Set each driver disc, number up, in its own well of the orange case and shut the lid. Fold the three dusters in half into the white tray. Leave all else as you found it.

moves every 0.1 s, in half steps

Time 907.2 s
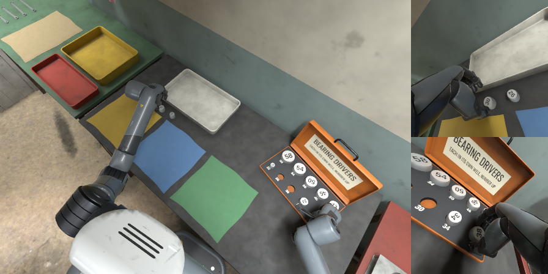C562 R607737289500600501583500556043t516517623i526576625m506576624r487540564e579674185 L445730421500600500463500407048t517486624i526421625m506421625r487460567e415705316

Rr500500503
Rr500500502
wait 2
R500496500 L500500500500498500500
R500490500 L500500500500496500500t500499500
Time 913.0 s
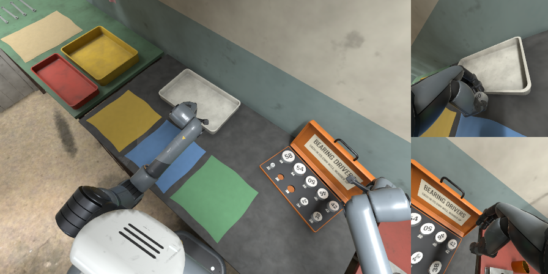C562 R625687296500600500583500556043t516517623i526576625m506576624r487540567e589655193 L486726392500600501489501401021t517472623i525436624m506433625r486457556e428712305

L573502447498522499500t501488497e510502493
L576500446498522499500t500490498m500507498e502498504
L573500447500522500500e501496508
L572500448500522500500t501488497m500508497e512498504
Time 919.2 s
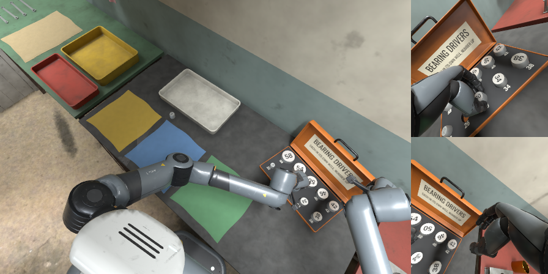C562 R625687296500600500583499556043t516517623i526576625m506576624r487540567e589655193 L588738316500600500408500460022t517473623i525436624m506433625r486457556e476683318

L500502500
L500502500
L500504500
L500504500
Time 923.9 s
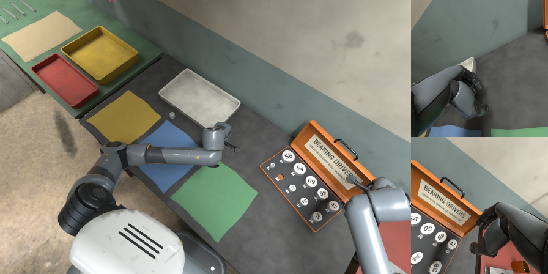C562 R625687296500600500583500556043t516517623i526576625m506576624r487540567e589655193 L516727369500600500470500405036t516479623i526427625m506427625r487460566e419691334

L428500552500476500500e459492495
L428500552502474501500e461492496
L428500552500474503500
L427500553499476502500
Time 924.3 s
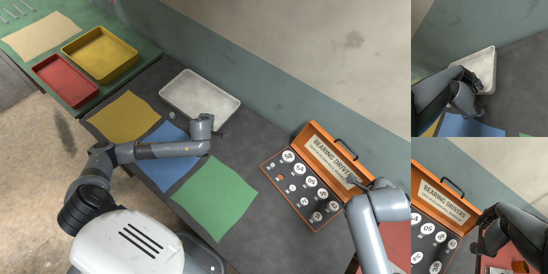C562 R625687296500600500583500556043t516517623i526576625m506576624r487540567e589655193 L500727380500600500489500401036t516479623i526427625m506427625r487460566e410689333

L427500553500476500500
L427500553500474500500
L427500553500474500500e471486496
L428500552502476501500e471484499
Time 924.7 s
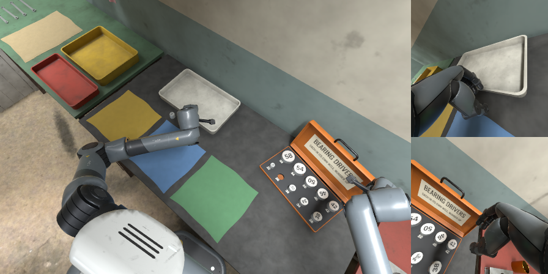C562 R625687296500600500583499556043t516517623i526576625m506576624r487540567e589655193 L484727392501600499508499400036t516479623i526427625m506427625r487460566e402687331

L425500552502476501500e475486497
L425498552500474500500e480488498
L427498553500474500500
L431504551500476500500
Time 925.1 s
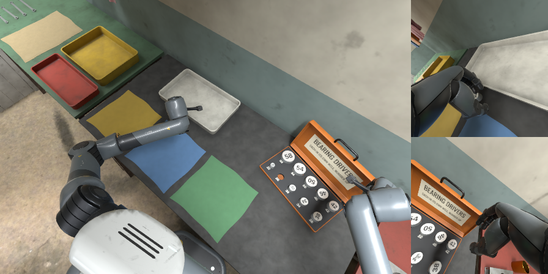C562 R625687296500600500583499556043t516517623i526576625m506576624r487540567e589655193 L468727404500600500527500404036t516479623i526427625m506427625r487460566e397684331

L444520541500480500500
L460536528502486501500
L479548515
L495550504
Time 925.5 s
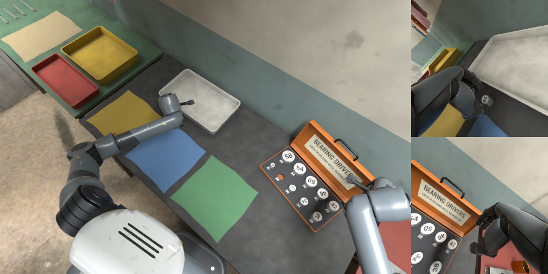C562 R625687296500600500583499556043t516517623i526576625m506576624r487540567e589655193 L459734410500600500537500407036t516479623i526427625m506427625r487460566e397685330

L500540500
L500524500
hold
hold
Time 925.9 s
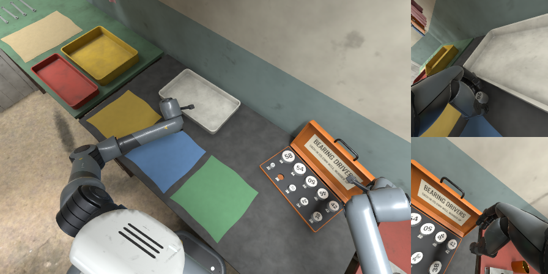C562 R625687296500600500583499556043t516517623i526576625m506576624r487540567e589655193 L459740410500600500537500407036t516479623i526427625m506427625r487460566e398687329

hold
Lt500495500i499506500m500506500
Lt500489501i499512500m500512500
L500500500t500489501i499513500m500512500
Lt500490500i499507500m500506500
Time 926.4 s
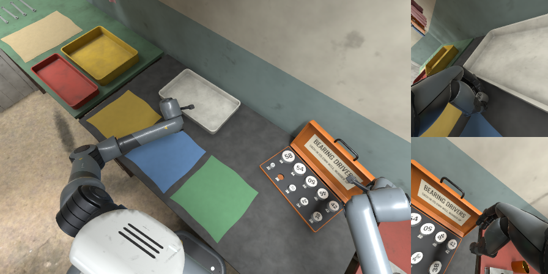C562 R625687296500600500583499556043t516517623i526576625m506576624r487540567e589655193 L459740410500600500537500407020t516473624i525436625m506436625r487460566e398687329

Lt501497499i500502499m500502499
Lt501491497i500504498m500504498r500500498
Lt502486495i499508497m500507496r500500497
Lt502484495m500508497
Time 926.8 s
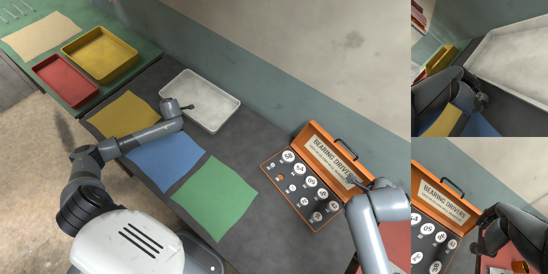C562 R625687296500600500583499556043t516517623i526576625m506576624r487540567e589655193 L459740410500600500537500407019t517472624i525437625m506436625r487460565e398687329

Lt502483495i499510497m500509496r500500497
Lm500509497r500500497
hold
Lr500500497
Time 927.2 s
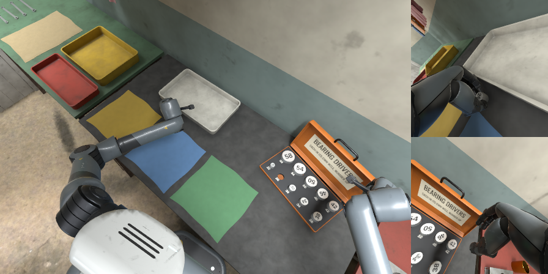C562 R625687296500600500583499556043t516517623i526576625m506576624r487540567e589655193 L459740410500600500537500407018t517471624i525437625m506437625r487460561e398687329

hold
L500496500
L500488500r500499498
L500474500e494488508
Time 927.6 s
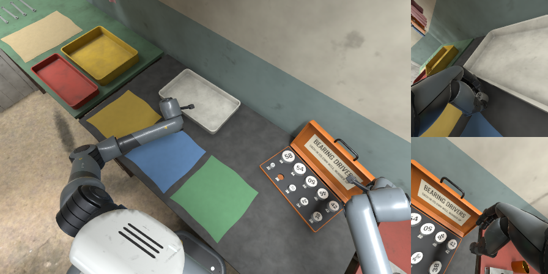C562 R625687296500600500583499556043t516517623i526576625m506576624r487540567e589655193 L459739410500600500537500407018t517471624i525437625m506437625r487459559e398687329

L500460500e493482510
L506450495i499509498r500499498
L521446485500504500500
L538458475500512500500
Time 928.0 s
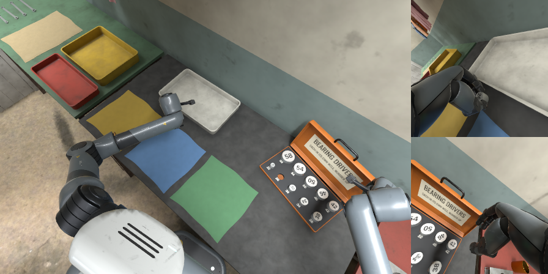C562 R625687296500600500583499556043t516517623i526576625m506576624r487540567e589655193 L461729409500600501536501407018t517471624i525437625m506437625r487458557e397684330

L553478464500520500500
L563494457499526502500
L569498456499526502500
L572500456498526499500e517504507
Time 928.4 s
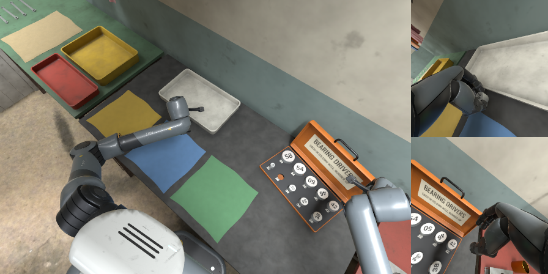C562 R625687296500600500583499556043t516517623i526576625m506576624r487540567e589655193 L474726400499600500519500402018t517471624i525437625m506437625r487458556e400685331

L571500453498526499500
L572500451500528500500
L571500453500526500500
L571500453500526500500
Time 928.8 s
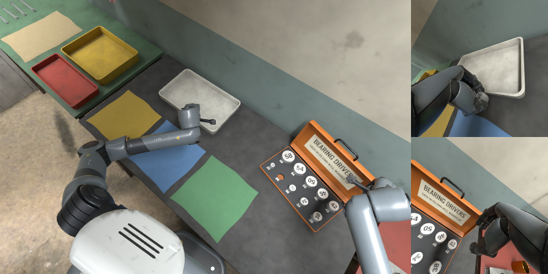C562 R625687296500600500583499556043t516517623i526576625m506576624r487540567e589655193 L490726390500600500499500400018t517471624i525437625m506437625r487458556e405687332

L573500454500526500500t501484495r500499500
L573500454500526497500e531504508
L571498453498528499500e533502509
L571498453500526500500e537504507
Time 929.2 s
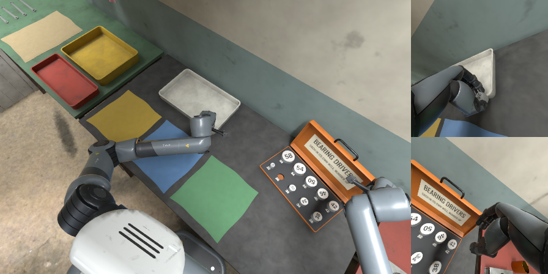C562 R625687296501600500583499556043t516517623i526576625m506576624r487540567e589655193 L506726380500600500479500402018t516472623i525438625m506437625r486457556e412688334

L572500451500526500500e540506506
L571500453498526499500e541504505
L571500453498526499500e544502504
L571500453500526500500
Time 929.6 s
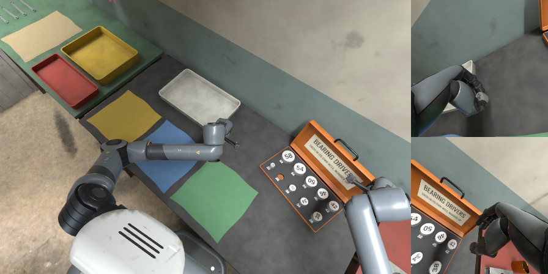C562 R625687296501600500583499556043t516517623i526576625m506576624r487540567e589655193 L522726369500600500460500408018t516472623i525438625m506437625r486457556e422689335

L571500453501526498500
L574498452501528498500
L573498454500528500500
L571500453498526499500
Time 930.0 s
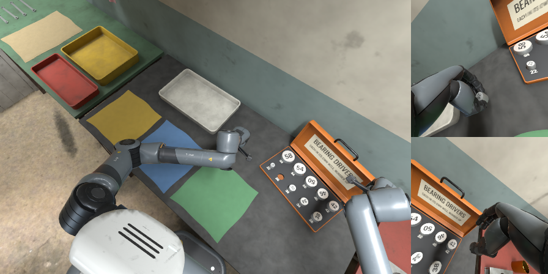C562 R625687296500600500583499556043t516517623i526576625m506576624r487540567e589655193 L538726359499600500442500419018t516472623i525438625m506437625r486457556e433689335

L571500453498526499500e549492501
L570498454500526500500e552488500
L571498453501526498500e554490497
L571498453500526497500
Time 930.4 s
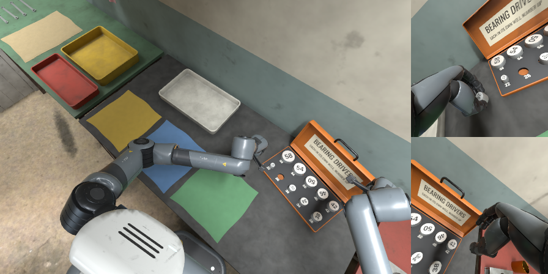C562 R625687296500600500583499556043t516517623i526576625m506576624r487540567e589655193 L553726348500600500427500432018t516472623i525438625m506437625r486457556e445687335

L571498453500526500500
L571498453500526500500
L571500453500526497500
L567500455500526497500
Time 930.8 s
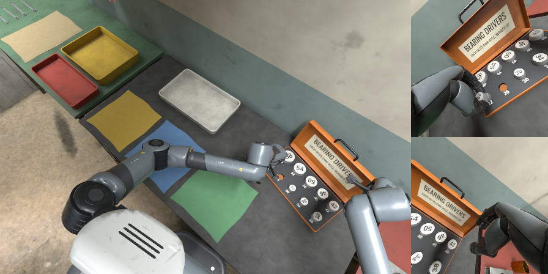C562 R625687296501600500583499556043t516517623i526576625m506576624r487540567e589655193 L569726338500600500415500448018t516472623i525438625m506437625r486457556e458685332

L558504461500524500500
L544516470500518500500
L526532484
L510536493e507504490
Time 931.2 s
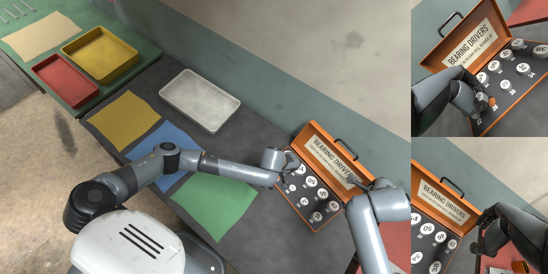C562 R625687296500600500583499556043t516517623i526576625m506576624r487540567e589655193 L579730331499600500408499460018t516472623i525438625m506437625r486457556e466683327

L501528498
L499516502
hold
hold
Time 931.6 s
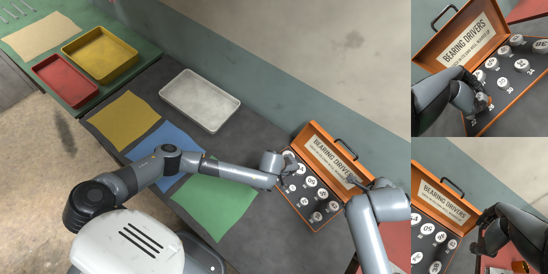C562 R625687296500600500583499556043t516517623i526576625m506576624r487540567e589655193 L579734331500600500409500459018t516472623i525438625m506437625r486457556e467684327

hold
hold
L500500497
L499500494
L499500494
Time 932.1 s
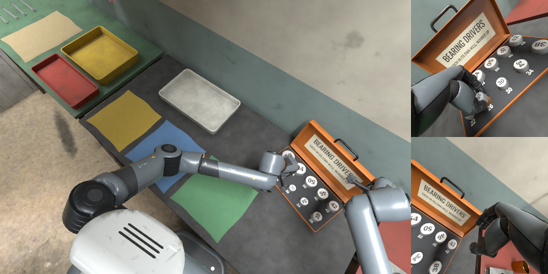C562 R625687296500600500583500556043t516517623i526576625m506576624r487540567e589655193 L579734330500600500409500459018t516472623i525438625m506437625r486457556e466684327

L500502497
L500504500
L500506500
L500506500
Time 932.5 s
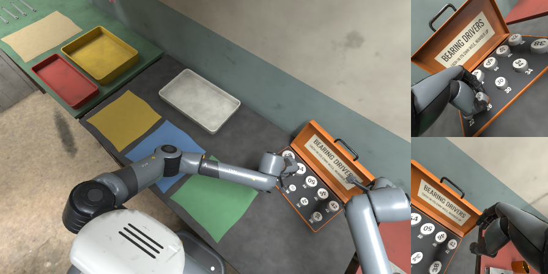C562 R625687296500600500583499556043t516517623i526576625m506576624r487540567e589655193 L579736330500600500409500459018t516472623i525438625m506437625r486457556e467684326

L500506500
L500504500
L500504500
L500504500
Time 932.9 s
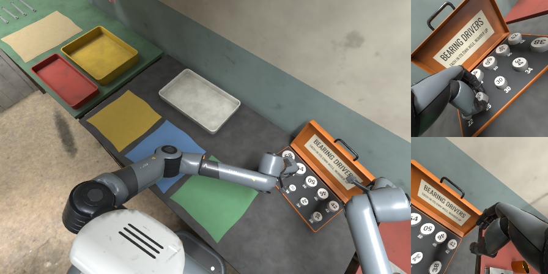C562 R625687296500600500583499556043t516517623i526576625m506576624r487540567e589655193 L580737330500600500409500459018t516472623i525438625m506437625r486457556e467685326

L497506500
L497506500
L500506500
L500504500
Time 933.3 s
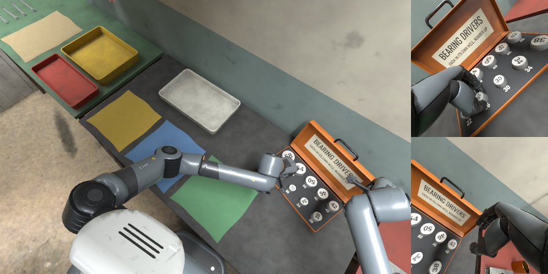C562 R625687296500600500583499556043t516517623i526576625m506576624r487540567e589655193 L580738330500600500409500459018t516472623i525438625m506437625r486457556e467685326

L500504500
L500506500
L500506500
L500506500
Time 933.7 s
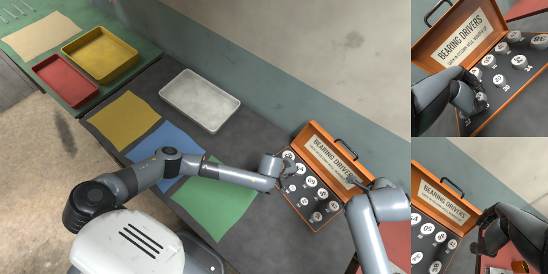C562 R625687296500600500583499556043t516517623i526576625m506576624r487540567e589655193 L580739330500600500409500459018t516472623i525438625m506437625r486457556e467685325

L498506499
L500500500
hold
Lt503484496i499509497
